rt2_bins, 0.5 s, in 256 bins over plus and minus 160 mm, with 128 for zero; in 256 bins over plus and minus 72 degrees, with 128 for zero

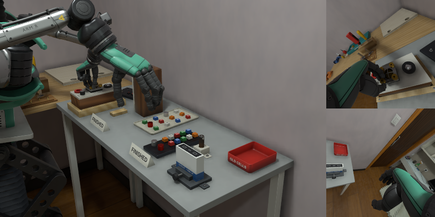R 261 -479 343, 1 -1 -100, 77 -63 1, 60, tips 15 9 124, 21 84 125, 4 84 125, -12 85 122, -27 87 109. L 398 339 118, 0 0 -100, 34 -94 0, 14, tips 15 -32 124, 24 -61 125, 6 -61 125, -10 -40 66, -21 -39 59. Base. Camera -43 -1186 645, 43 82 -39, 88 -47 -3

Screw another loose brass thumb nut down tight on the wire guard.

0 128 128 128 128 128 128 94 128 128 128 128 128 128 128 128 128 128 128 128 128 128 128 127 128 128 127 127 70 255 129 121 125 127 131 127 128 132 126 128 128 126 128 128 126 128 128 128
